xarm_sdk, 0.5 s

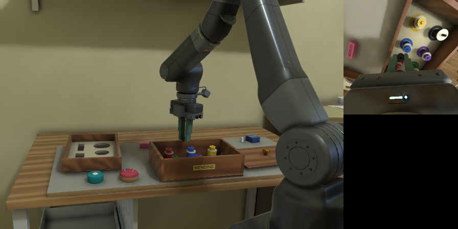R 558 -22 106, 1 0 -100, -98 -21 -1, 19. Base. Camera -307 580 421, 82 -52 -22, -53 -85 4
arm.set_servo_cartesian([557.9, -21.8, 106.5, -179.6, 0.1, -77.9])
arm.set_gripper_position(143)
base.move(0.0, 0.0, 0.0)

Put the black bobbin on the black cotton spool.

arm.set_servo_cartesian([462.0, -79.8, 104.0, -179.9, 0.0, -69.3])
arm.set_gripper_position(69)
base.move(0.1, 0.1, 0.0)
